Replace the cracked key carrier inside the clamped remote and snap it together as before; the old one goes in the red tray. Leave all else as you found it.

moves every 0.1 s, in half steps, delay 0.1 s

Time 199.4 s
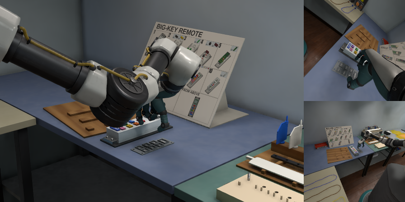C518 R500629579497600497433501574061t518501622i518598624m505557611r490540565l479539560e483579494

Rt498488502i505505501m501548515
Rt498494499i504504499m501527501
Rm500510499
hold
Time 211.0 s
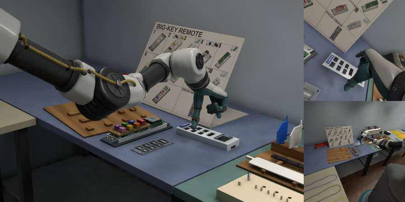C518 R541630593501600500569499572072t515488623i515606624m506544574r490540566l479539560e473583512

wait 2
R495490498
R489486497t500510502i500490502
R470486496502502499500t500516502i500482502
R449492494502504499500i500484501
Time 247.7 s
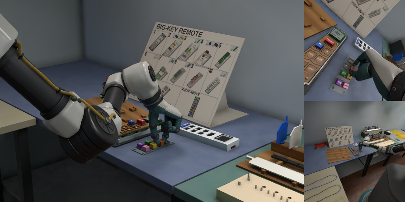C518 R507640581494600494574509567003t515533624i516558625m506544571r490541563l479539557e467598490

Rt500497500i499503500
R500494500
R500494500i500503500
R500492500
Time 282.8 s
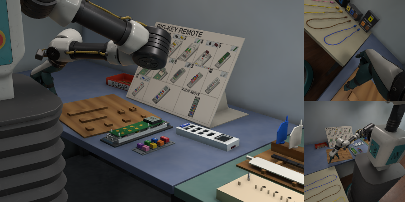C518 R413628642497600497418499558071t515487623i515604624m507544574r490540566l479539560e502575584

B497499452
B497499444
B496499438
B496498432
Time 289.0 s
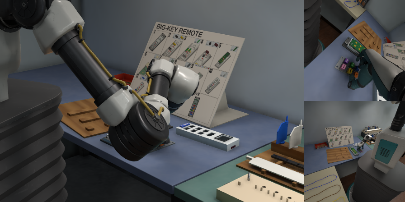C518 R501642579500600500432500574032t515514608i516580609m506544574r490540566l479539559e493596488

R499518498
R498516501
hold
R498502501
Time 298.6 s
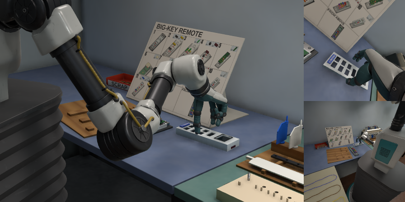C518 R541635594501600501568499573069t515504625i523589626m506589626r490540566l478539560e485606508

hold
R497504495500502500500
R499510489
R499518489
R499522494
R496524497499502498500
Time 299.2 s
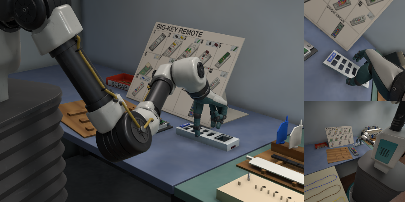C518 R541637593501600501568499573069t515504625i523589626m506589626r490540566l478539560e484607506

R497518499
R498508501
R498502501
hold
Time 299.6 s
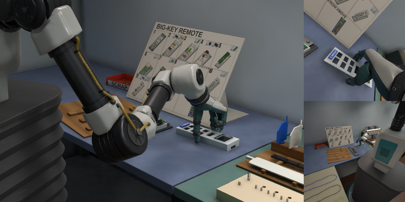C518 R541641592501600501569499572069t515504625i523589626m506589626r490540566l478539560e482608507

Rt500502500i500497500m500495500
hold
Ri500497500m500495500
Rt500502500i500497500m500495500
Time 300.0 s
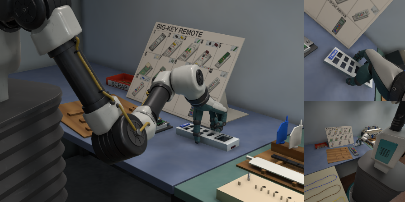C518 R541641592501600501569499572065t515506625i523586626m506585626r490540566l478539560e482608507

Ri500497500m500495500
Rt500502500i500497500m500495500
Rt500502500i500496500m500495500
Rt500502500i500496500m500494500
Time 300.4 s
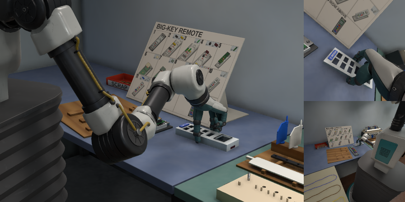C518 R541641592501600501569499572058t515507625i523583626m506579626r490540566l478539560e482608507

Rt500498500i500496500m500500499
Ri500495499
Ri500495500
Rt500498500i500495500
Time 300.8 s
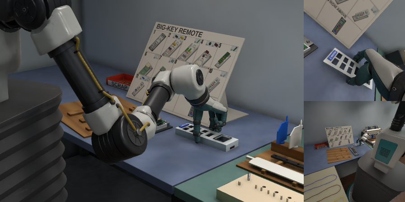C518 R541641592501600501569499572057t515506625i523577625m506579625r490540566l478539560e482608507

Rt500506500i500498500m500497500r500500499l501500499
Rt501516499i500495499m500493499r500500497l501500497
Rt501523498i499493498m500491498
Rt501519498i499491498r500500497l501500497
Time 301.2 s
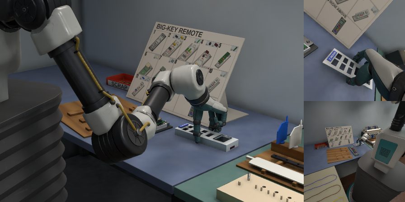C518 R541641592501600501569499572053t515508625i524576626m506577625r490540564l479539558e482608507

Rt501521498i499487498m500489498r500500497l501500497
Rt501520498r500500497
Rr500500497l500500498
hold
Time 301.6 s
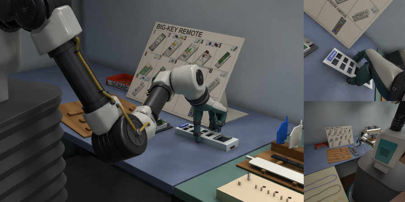C518 R541641592501600501569499572053t515508625i524576625m507576625r491540560l479539554e482608507

R497490499t501521498r500501497l500501498
R497480499
R497462499
R498440501i499489498r499501499l500501499
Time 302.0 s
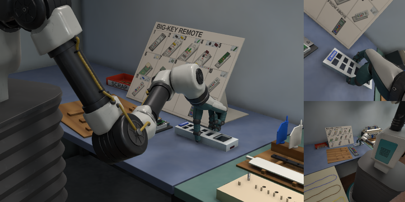C518 R540639592501600501569499572053t515508625i524575625m507576625r491541558l479540552e484607506

R490426503500492500500
R477428504500482500500
R460446506500468500500r500501499l500501499
R449468510500458500500
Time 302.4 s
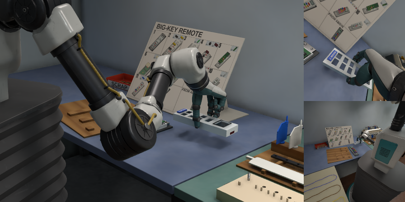C518 R538627593502600501564498577053t515508625i524575625m507576625r490541557l479541552e489603504

R436488513500448500500
R425496517500440500500
R418498518500434500500
R417498519500432500500
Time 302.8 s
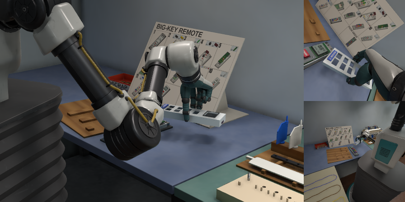C518 R526625596501600501532499595053t515508625i524575625m507576625r490542556l478542551e489603502

R416500517501432502500
R416498517501432502500
R417498519500432500500
R415498520500430500500
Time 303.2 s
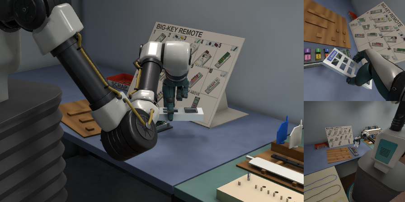C518 R508625599501600501482499598053t515508625i524575625m507576625r490542556l478542551e486606507

R417498519500432500500
R422498516500436500500t502522498r500501500
R433498515500446500500
R449498510500458500500
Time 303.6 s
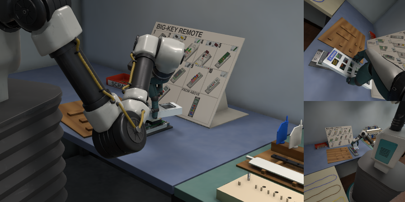C518 R495625602500600502446499584053t516508625i524575625m507576625r490543556l478542551e479610519

R467498507500474500500
R485498502500488500500
hold
hold
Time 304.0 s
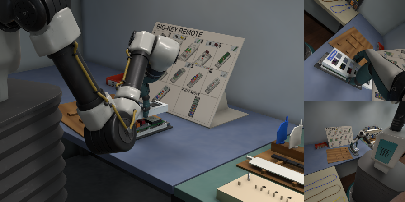C518 R489626604500600502433499575053t516508625i524575625m507576625r490543556l478542551e476611523

R498496501
hold
hold
hold
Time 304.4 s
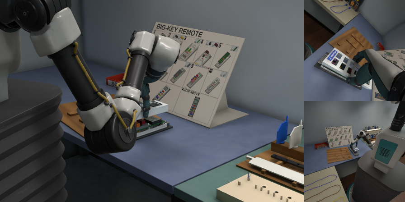C518 R489625604500600502433499575053t516508625i524575625m507576625r490543556l478542551e476611523

R495510503
R491524505503500496500
R491532505
R495532503
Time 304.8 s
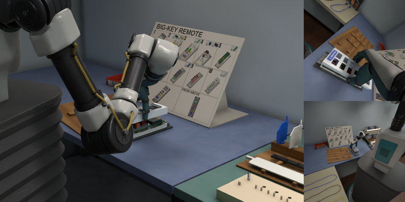C518 R489629605501600503433499575053t516508625i524575625m507576625r490543556l478542551e473612523

R497528499
R497522499
R497516499
R497514499
